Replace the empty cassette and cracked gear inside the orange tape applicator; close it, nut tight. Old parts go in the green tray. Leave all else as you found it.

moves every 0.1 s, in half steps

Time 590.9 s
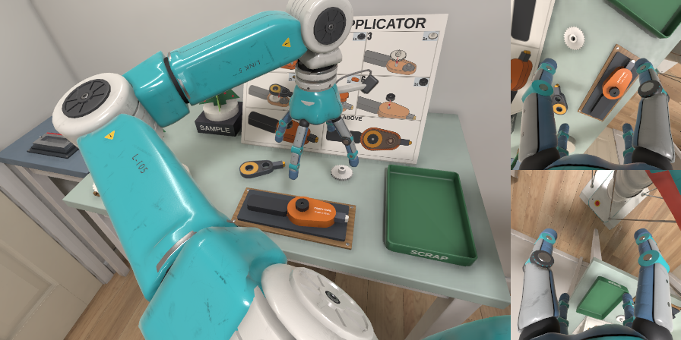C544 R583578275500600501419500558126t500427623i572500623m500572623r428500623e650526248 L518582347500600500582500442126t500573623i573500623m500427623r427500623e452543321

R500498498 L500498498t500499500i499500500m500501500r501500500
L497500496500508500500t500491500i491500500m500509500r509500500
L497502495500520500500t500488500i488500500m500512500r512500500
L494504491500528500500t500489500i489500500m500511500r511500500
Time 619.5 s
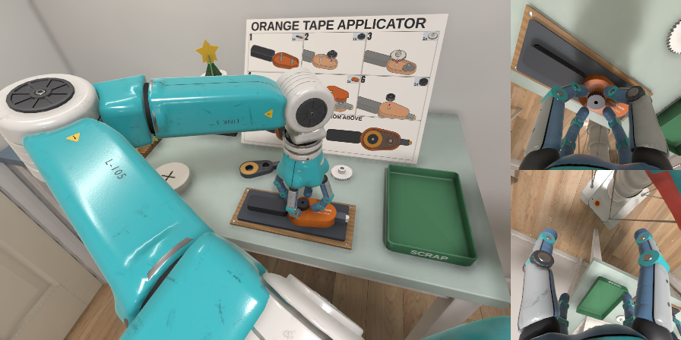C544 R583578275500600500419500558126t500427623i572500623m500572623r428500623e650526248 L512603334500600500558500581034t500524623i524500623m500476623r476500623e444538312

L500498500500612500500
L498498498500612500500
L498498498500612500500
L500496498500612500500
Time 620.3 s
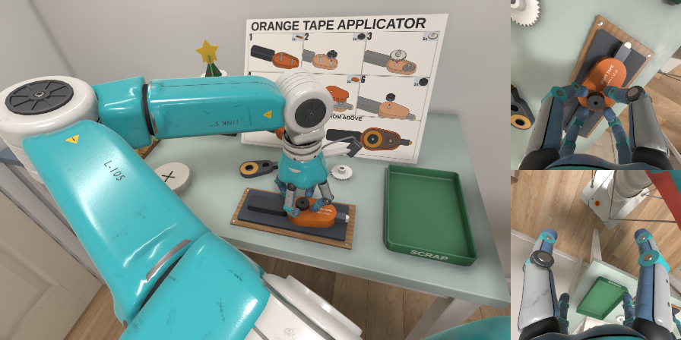C544 R583578275500600500419500558126t500427623i572500623m500572623r428500623e650526248 L512603334500600500576500435034t500524623i524500623m500476623r476500623e443538312

L500498498500612502500
L500496498500614502500
L500496500498612500500
L498498498498612500500
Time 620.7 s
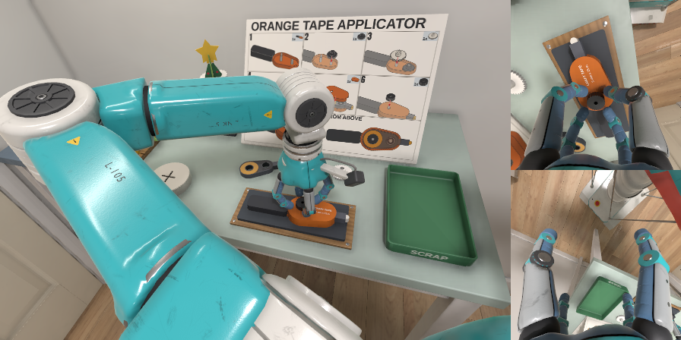C544 R583578275500600500419500558126t500427623i572500623m500572623r428500623e650526248 L512603334500600500513500401034t500524623i524500623m500476623r476500623e443539312

L498498498500612500500
L498496500500612500500t500496500i497500500m500504500r503500500
L500496500500614500500i496500500r504500500
L500498498500606500500t500495500m500504500r504500500
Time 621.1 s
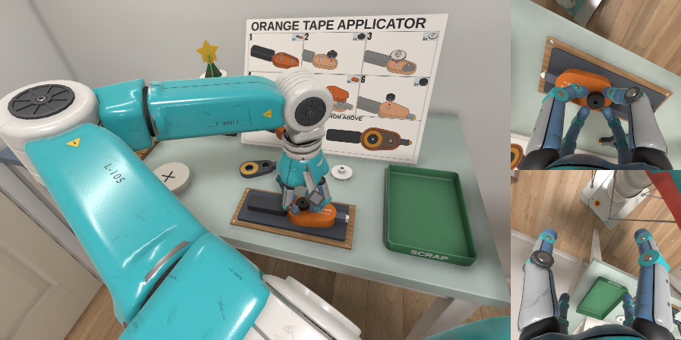C544 R583578275500600500419500558126t500427623i572500623m500572623r428500623e650526248 L512603334500600500428500430029t500521623i522500623m500479623r478500623e443539312

L500498498500566500500t500495500i496500500m500505500r504500500
L500498498500524500500i496500500m500505500r504500500
Li496500500r504500500
Lt500495498i494500498m500507497r506500498
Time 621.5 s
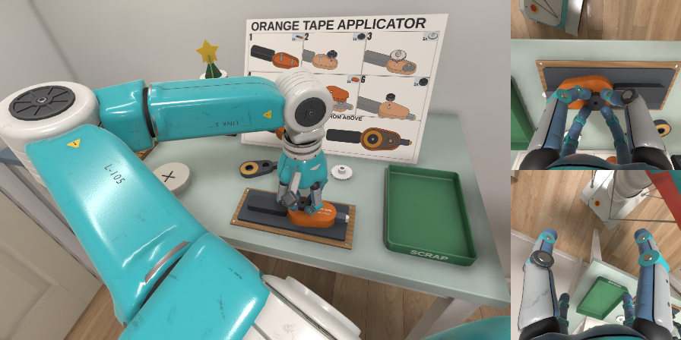C544 R583578275500600500419500558126t500427623i572500623m500572623r428500623e650526248 L512603334500600500411500454023t500518624i518500623m500482624r481500623e443540312

L500498500500492500500t500490495i488500494m500514493r513500494
L500498500500454500500t500487492i483500490m500519489r518500489
L500498498500414500500t500487493i484500491m500518490r517500490
L500496498500394500500t500492496i490500495m500512494r511500495
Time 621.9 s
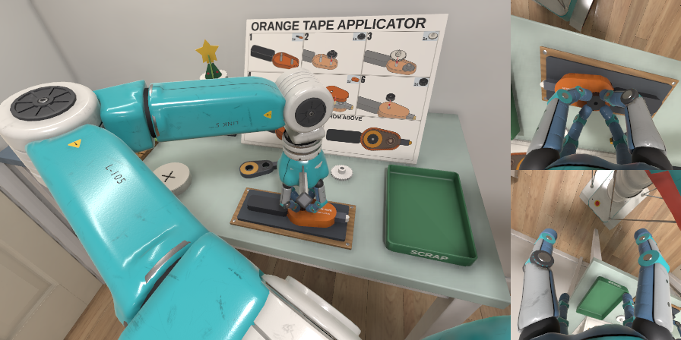C544 R583578275500600500419500558126t500427623i572500623m500572623r428500623e650526248 L512603334500600500430500429020t500516622i516500622m500483622r483500622e443540312

L500496498502390500500
L498496500502390500500
L498496498500388500500
L500496498500390500500
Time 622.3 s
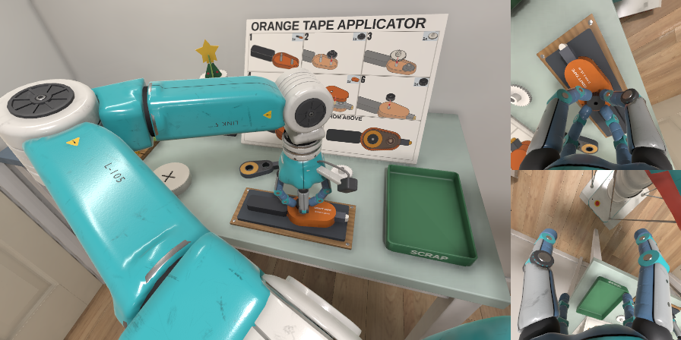C544 R583578275500600500419500558126t500427623i572500623m500572623r428500623e650526248 L512603334500600500504500400020t500516623i517500622m500483623r483500622e443539312

L500496498500390500500
L500496500500390500500
L500496500502388500500
L500498498502390500500
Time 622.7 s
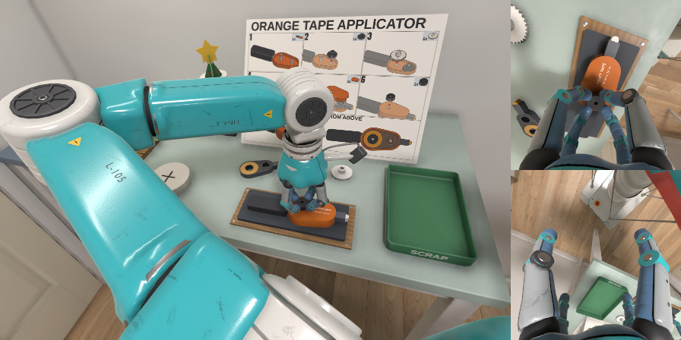C544 R583578275500600500419500558126t500427623i572500623m500572623r428500623e650526248 L512603334500600500569500427020t500516623i517500622m500483623r483500622e443539312

L500498498500392500500
L500496498500390500500
L500496498502388500500
L500496498502388500500
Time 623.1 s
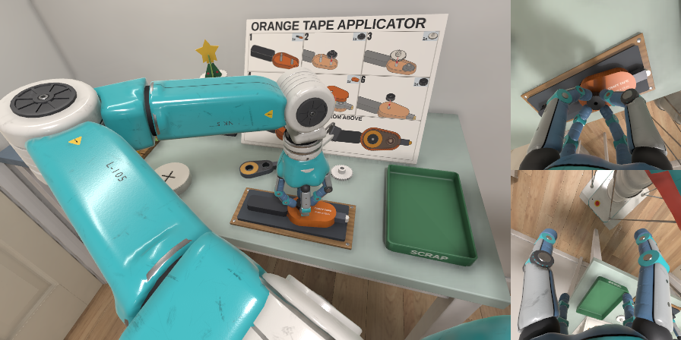C544 R583578275500600500419500558126t500427623i572500623m500572623r428500623e650526248 L512603334500600500599500510020t500516622i517500622m500483623r483500622e444539313

L498498498500390500500t500491496m500513494r512501494
L498498498500390498500t500490495i488501494m500515492r514501493
L500496498502396500500t500488494i486501493m500517491r516501492
L500492498500434500500i485501492m500518490r517501491
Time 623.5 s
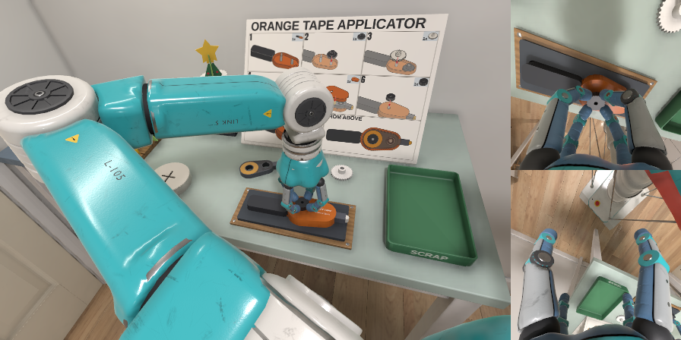C544 R583578275500600500419500558126t500427623i572500623m500572623r428500623e650526248 L512603334500600500562500578020t500516623i517500622m500483622r483500622e443538312

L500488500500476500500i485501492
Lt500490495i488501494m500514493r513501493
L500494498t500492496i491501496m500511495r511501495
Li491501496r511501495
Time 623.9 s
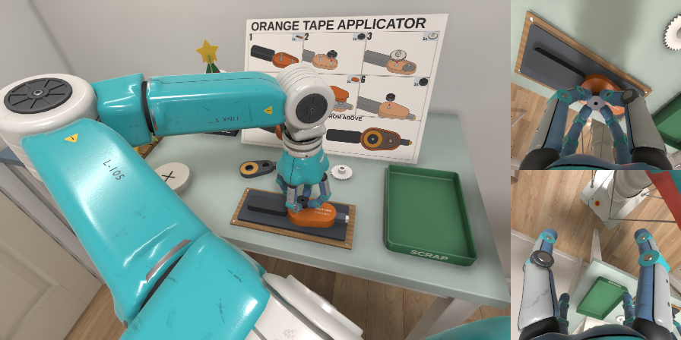C544 R583578275500600500419500558126t500427623i572500623m500572623r428500623e650526248 L512601334500600500553500585020t500517623i517500622m500483622r483500622e444537312

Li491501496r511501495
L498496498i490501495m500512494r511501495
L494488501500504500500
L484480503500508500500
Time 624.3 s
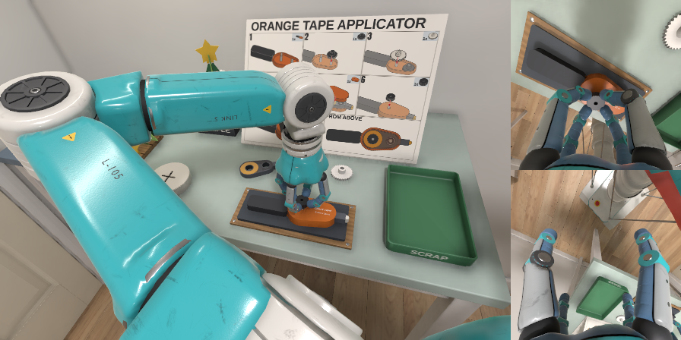C544 R583578275500600500419500558126t500427623i572500623m500572623r428500623e650526248 L511601334500600500554500584020t500517623i517500622m500483622r483500622e443536312

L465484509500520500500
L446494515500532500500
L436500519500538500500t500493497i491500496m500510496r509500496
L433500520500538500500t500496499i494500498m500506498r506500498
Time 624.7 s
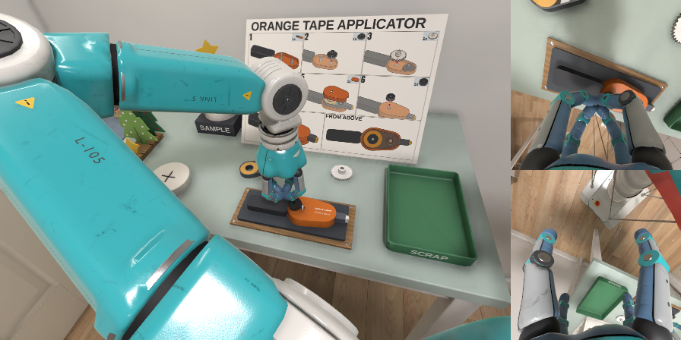C544 R583578275500600500419500558126t500427623i572500623m500572623r428500623e650526248 L501599338500600500570500571003t500509619i508500618m500493618r492500618e444518303

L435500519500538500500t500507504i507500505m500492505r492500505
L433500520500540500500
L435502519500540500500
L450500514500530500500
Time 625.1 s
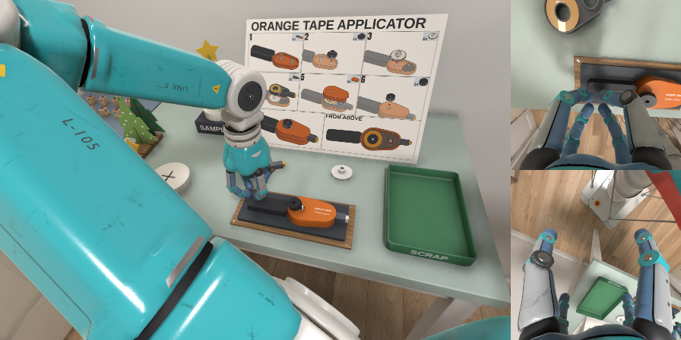C544 R583578275500600500419500558126t500427623i572500623m500572623r428500623e650526248 L487600342500600500587500548016t500515623i514500622m500486622r485500623e446509296

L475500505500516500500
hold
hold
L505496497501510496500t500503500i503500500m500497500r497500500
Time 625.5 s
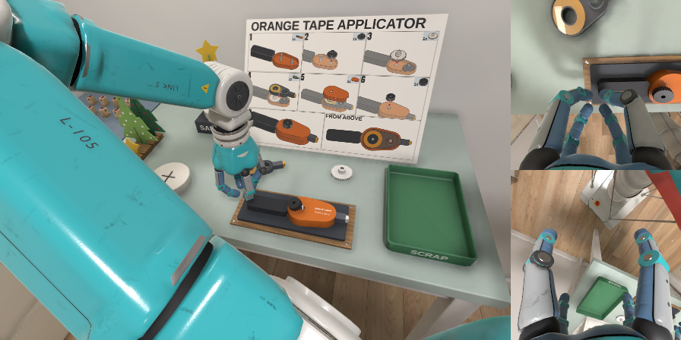C544 R583578275500600500419500558126t500427623i572500623m500572623r428500623e650526248 L484600343500600500591500542018t500516623i515500623m500485623r484500623e446508295

L513494493501522494500t500511500i512500500m500488500r489500500
L518492490502530491500
L520492490502534489500
L520492490504534489500
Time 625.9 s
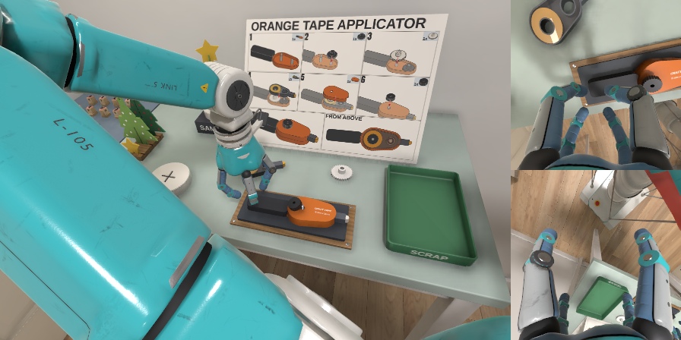C544 R583578275500600500419500558126t500427623i572500623m500572623r428500623e650526248 L488599341506600500597494523038t500526623i525500623m500475623r475500623e445508294

L523492491504534491500
L523492491504534491500
L522494489504534489500
L520494490506534489500
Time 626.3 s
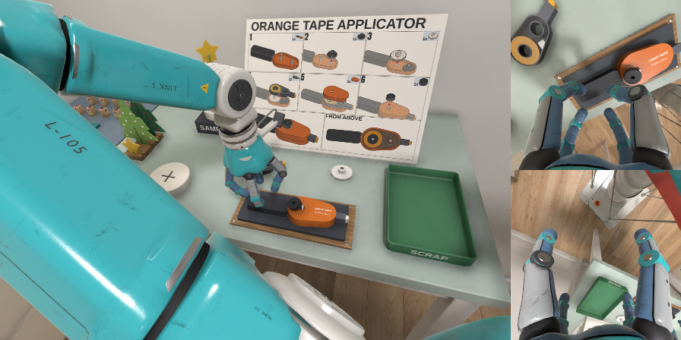C544 R583578275500600500419500558126t500427623i572500623m500572623r428500623e650526248 L493598340514599501599486497040t500527623i527500623m500473623r473500623e444508292

L520492490508534490500
L520492490508534490500
L522492489508534490500
L523492491508534490500
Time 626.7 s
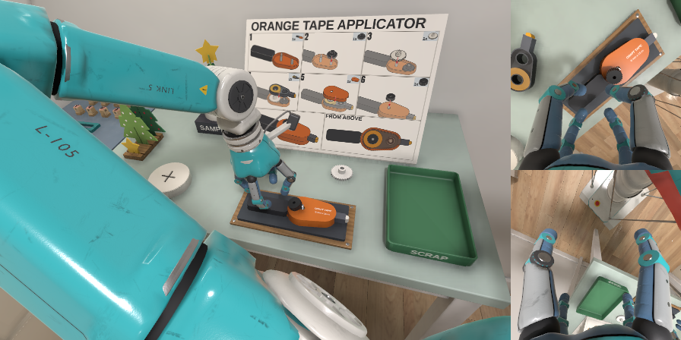C544 R583578275500600500419500558126t500427623i572500623m500572623r428500623e650526248 L498597338522598502594480471040t500527623i527500623m500473623r473500623e443508291

L522492489508534490500
L520494490508532490500
L521494492510532490500
L519494492511528492500
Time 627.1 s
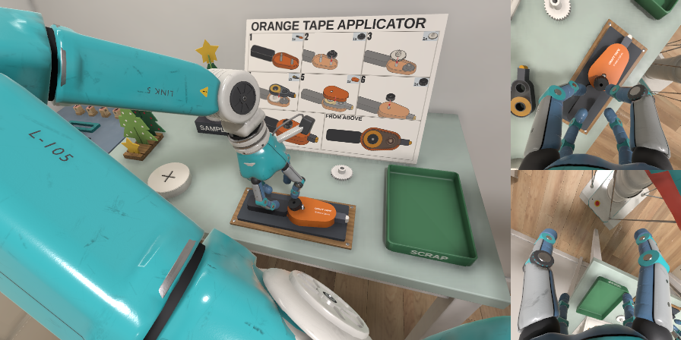C544 R583578275500600500419500558126t500427623i572500623m500572623r428500623e650526248 L502596336529596503584476451040t500527623i527500623m500473623r473500623e442509290

L514494491509524494500
L509494494505514497500
L504496497502506498500
hold
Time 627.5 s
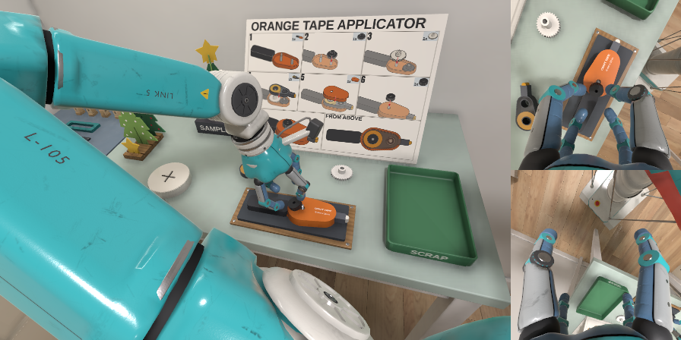C544 R583578275500600500419500558126t500427623i572500623m500572623r428500623e650526248 L505595335533594503575476438040t500527623i527500623m500473623r473500623e441510290

hold
L502506500
L506516499
L508526500
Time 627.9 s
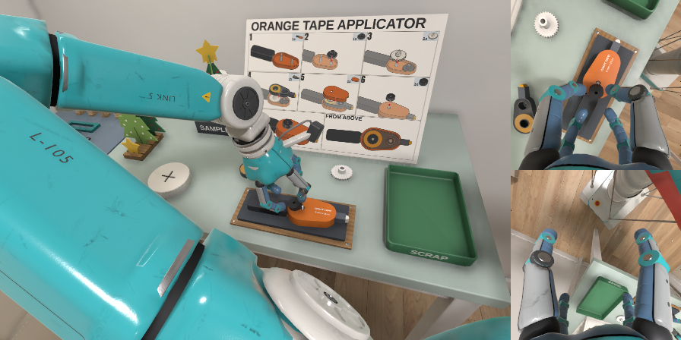C544 R583578275500600500419500558126t500427623i572500623m500572623r428500623e650526248 L506597335533594503574476438040t500527623i527500623m500473623r473500623e441511291

L508528500
L508524500
L506516499
L504508499
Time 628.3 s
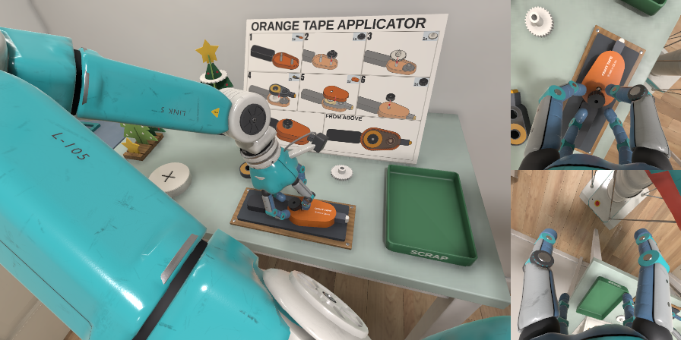C544 R583578275500600500419500558126t500427623i572500623m500572623r428500623e650526248 L507603335533594503574476438040t500527623i527500623m500473623r473500623e441514295

hold
hold
Lt500496500i496500500m500503500r504500500
Lt500489500i489500500m500511500r511500500
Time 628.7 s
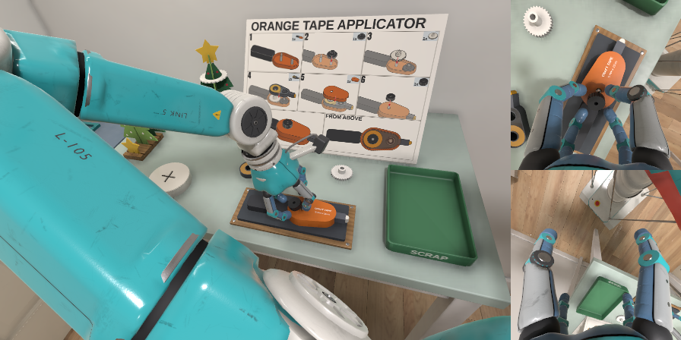C544 R583578275500600500419500558126t500427623i572500623m500572623r428500623e650526248 L508603335533594503574476438037t500525623i525500623m500474623r475500623e441514296

Lt500497499i495500499m500505499r506500498
Lt500498500i498500500m500502500r503500500
Lt500496500i495500500m500504500
Lt500496501i496500501m500503501r498500501
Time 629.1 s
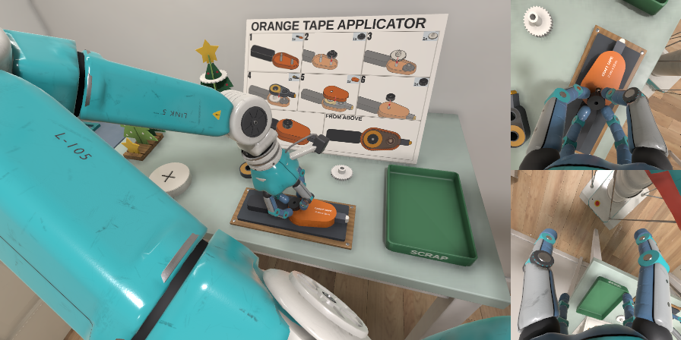C544 R583578275500600500419500558126t500427623i572500623m500572623r428500623e650526248 L508603335533594503574476438027t500520623i520500623m500479623r480500623e441514296

Lt500496500i495500500m500504500r499500500
Lt500498499i496500498m500504498r506500498
Lt500494496i491500495m500509495r511500495
Lt500491495i487500493m500514493r515500493
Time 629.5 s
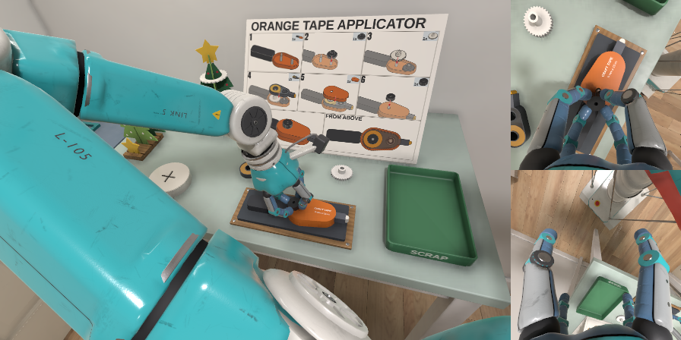C544 R583578275500600500419500558126t500427623i572500623m500572623r428500623e650526248 L508603335533594503574476438021t500517622i517500622m500482622r482500622e441514296

L498494498i488500494m500512494r512500495
L494484499
L484474501500502502500
L465476507502508508500
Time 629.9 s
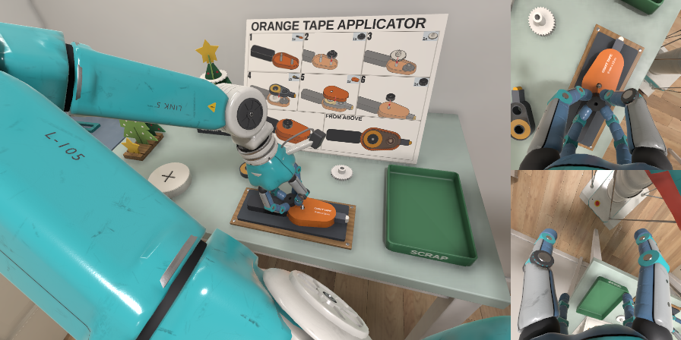C544 R583578275500600500419500558126t500427623i572500623m500572623r428500623e650526248 L505600335532595503574477437020t500517622i516500622m500483622r483500622e441512293

L446488515505516513500
L429498522506522517500
L420504526504526522500
L414506530503528524500
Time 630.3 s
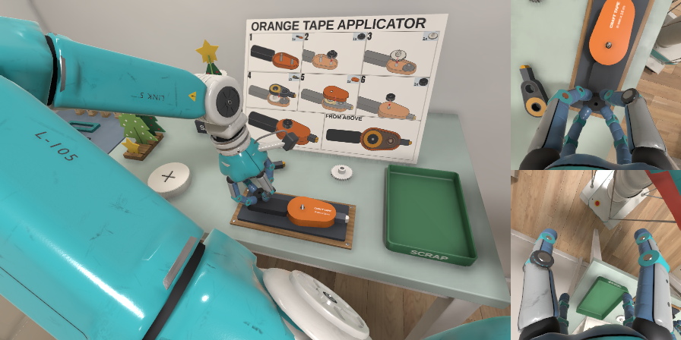C544 R583578275500600500419500558126t500427623i572500623m500572623r428500623e650526248 L490600341519598502564489424020t500517622i516500622m500483622r483500622e441510291

L414506530503528524500
L416506529500528522500
L420506526500528522500
L439506521499522516500
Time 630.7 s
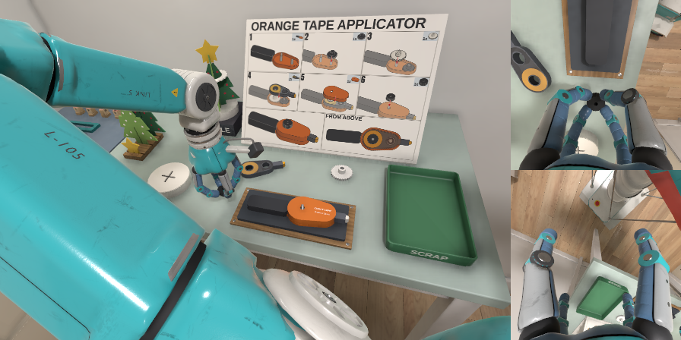C544 R583578275500600500419500558126t500427623i572500623m500572623r428500623e650526248 L474602346505600500550498413020t500517622i516500622m500483622r483500622e441511291

L460502514500514510500
L481500506499506506500
L494498499
hold
hold
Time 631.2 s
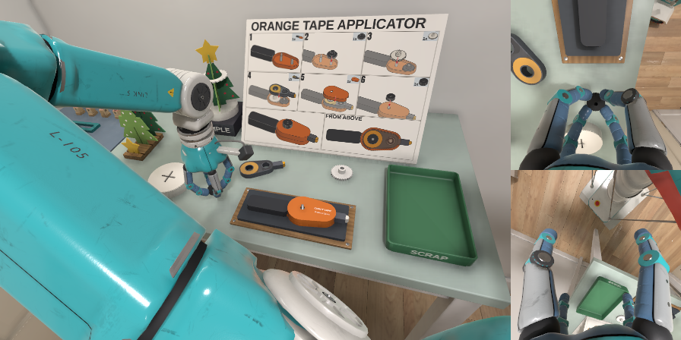C544 R583578275500600500419500558126t500427623i572500623m500572623r428500623e650526248 L468603348500600500545500410020t500517622i516500622m500483622r483500622e441512292

L500508500
L500520500
L500532498
L500536498
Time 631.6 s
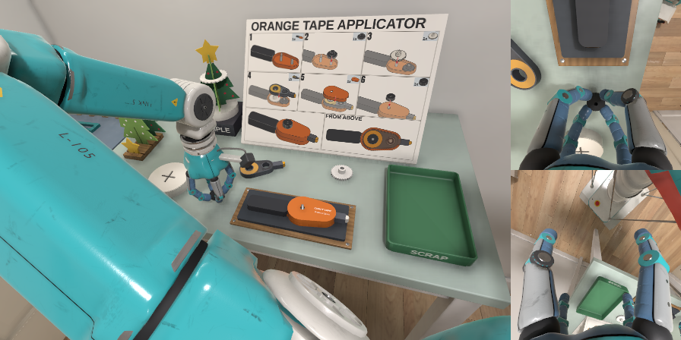C544 R583578275500600500419500558126t500427623i572500623m500572623r428500623e650526248 L468608348500600500545500411020t500517622i516500622m500483622r483500622e441513294

L500530498
L500518500t500494497i491501496m501508496r509501496
L500506500t500498499i497500499m500503499r503500499
Lt500501500i501500500m500499500r499500500
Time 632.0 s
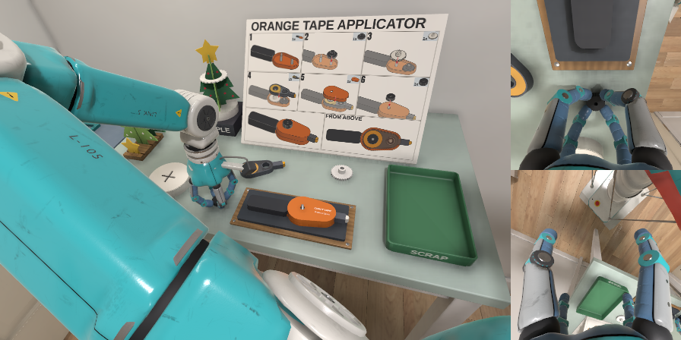C544 R583578275500600500419500558126t500427623i572500623m500572623r428500623e650526248 L468612348500600500545500411021t500517622i517500622m500482622r482500622e441516296

Lt500502500i502500500m500498500r498500500
Lt500503500i503500500m500497500r497500500
Lt500504500i503500500m500497500r496500500
Li504500500r497500500
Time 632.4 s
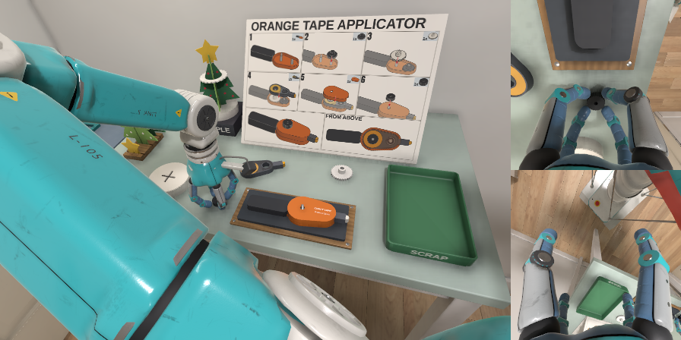C544 R583578275500600500419500558126t500427623i572500623m500572623r428500623e650526248 L468612348500600500545500411029t500521622i520500623m500479622r478500622e441516296

Lt500503500i504500500m500498500
L500496498m500498500r498500500
L500482498
L502466498t500501501m500498501r499500501
L507450496
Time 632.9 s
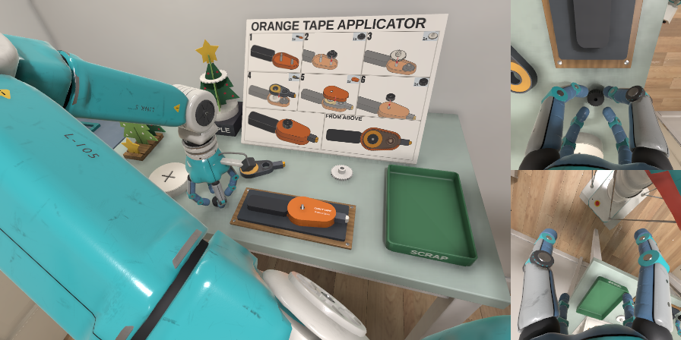C544 R583578275500600500419500558126t500427623i572500623m500572623r428500623e650526248 L468610348500600500545500411033t500523622i523500623m500477622r476500623e441514295

L517442494t500505500i505500500m500494500r495500500
L544456487t500513500i514500500m500487500r487500500
L571474478t500521500i521500501m500479500r479500500
L588490470
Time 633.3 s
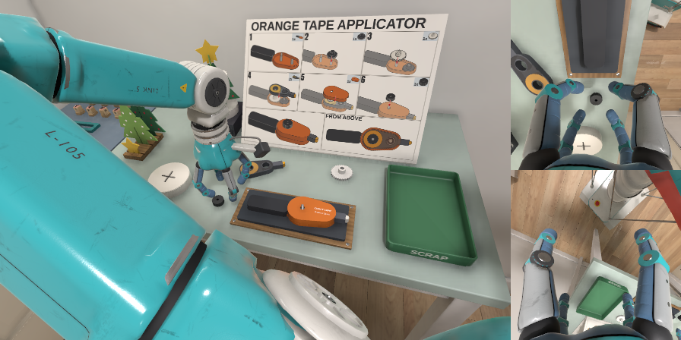C544 R583578275500600500419500558126t500427623i572500623m500572623r428500623e650526248 L475600346500600500545500411050t500532623i531500623m500469623r469500623e442511293

L596494468i511500500
L598496468
L598498468
L598498468
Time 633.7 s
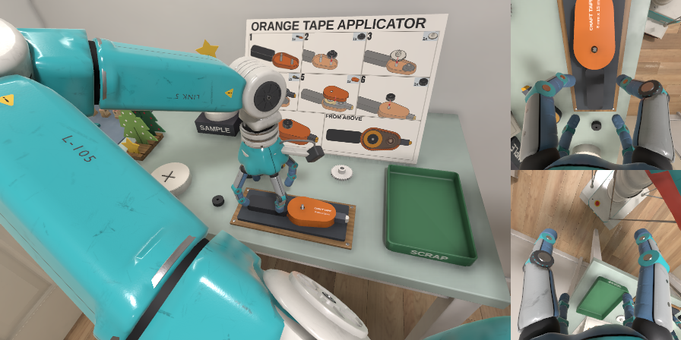C544 R583578275500600500419500558126t500427623i572500623m500572623r428500623e650526248 L496599339499600500545500410077t500545623i545500623m500455623r455500623e442520301

L590496472
L569496478
L544496485
L521496492
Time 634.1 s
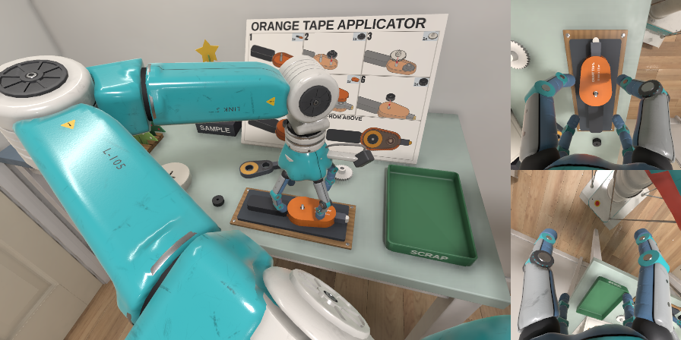C544 R583578275500600500419500558126t500427623i572500623m500572623r428500623e650526248 L513599334500600500545500410078t500546623i546500623m500454623r455500623e445534313

hold
hold
hold
hold
L498508500502502500500
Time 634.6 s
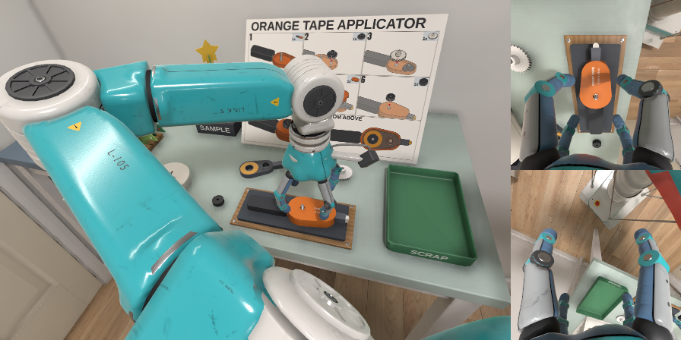C544 R583578275500600500419500558126t500427623i572500623m500572623r428500623e650526248 L514599333500600500544500410078t500546623i546500623m500454623r455500623e445535313

L500518500
L500526500
L500528500e503508505
L500526498
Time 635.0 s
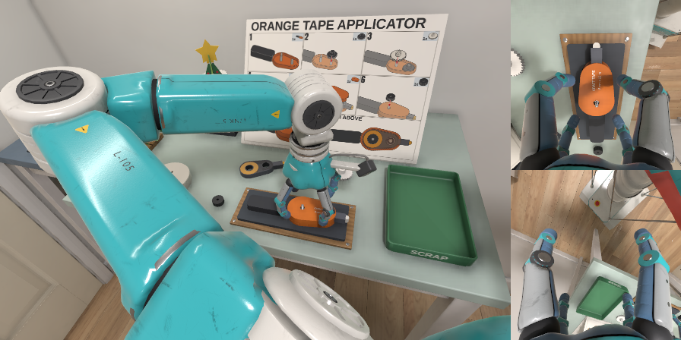C544 R583578275500600500419500558126t500427623i572500623m500572623r428500623e650526248 L514604334500600500544500410078t500546623i546500623m500454623r455500623e446537314

L500518498
L500510498
hold
hold
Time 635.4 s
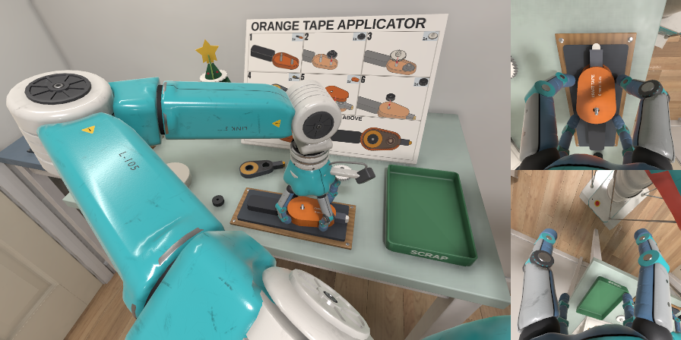C544 R583578275500600500419500558126t500427623i572500623m500572623r428500623e650526248 L514607334500600500544500410078t500546623i546500623m500454623r455500623e446538315

Lt500496500i496500500m500504500r504500500
Lt500492500i492500500m500508500r507500500
Lt500496499i494500499m500506499
Lt500498500i498500500m500502500r503500500
Lt500498500i497500500m500503500r503500500
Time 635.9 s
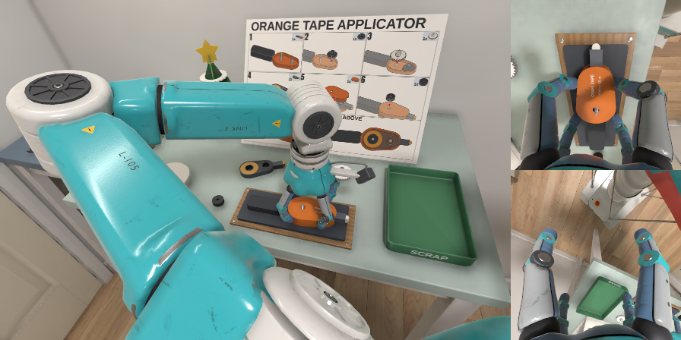C544 R583578275500600500419500558126t500427623i572500623m500572623r428500623e650526248 L514607334500600501544500410068t500541623i541500623m500459623r459500623e446538315

Lt500492499i491500499m500509499r509500498
Lt500488498i484500497m500516497r516500497
Lt500487497i482500496m500518496r518500496
L498496500
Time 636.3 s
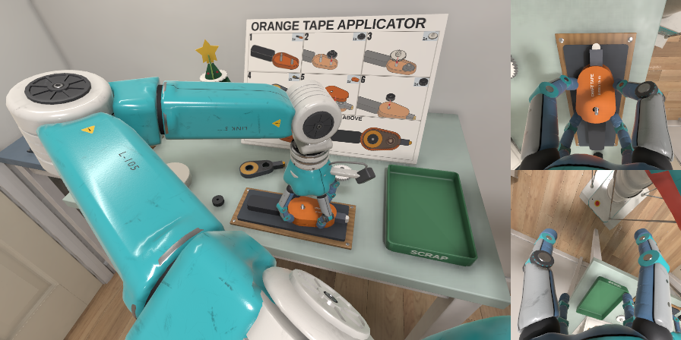C544 R583578275500600500419500558126t500427623i572500623m500572623r428500623e650526248 L514607334500600501544501410064t500539623i539500623m500461623r461500623e446538315

L498484500
L500470500
L502460508
L500462520
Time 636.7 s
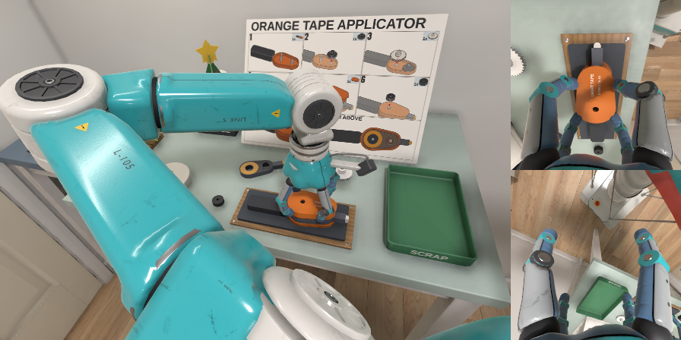C544 R583578275500600500419500558126t500427623i572500623m500572623r428500623e650526248 L514602334500600501544501410064t500538623i539500623m500461623r461500623e446536314

L502480549
L502500573
L503512587
L503512585500498500500
